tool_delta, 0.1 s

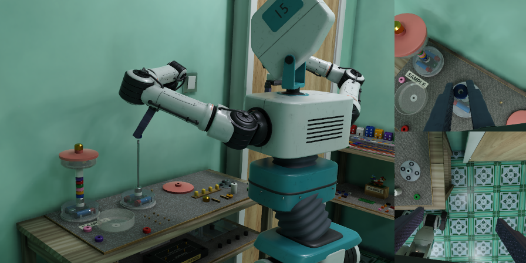R 358 305 1845, 0 100 0, 81 0 59, 128. L -200 346 1527, -50 87 3, 7 0 100, 23. Base. Camera 621, 1 21 98, 100 -3 0

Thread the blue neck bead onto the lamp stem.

L498500504500500500477 B500500500
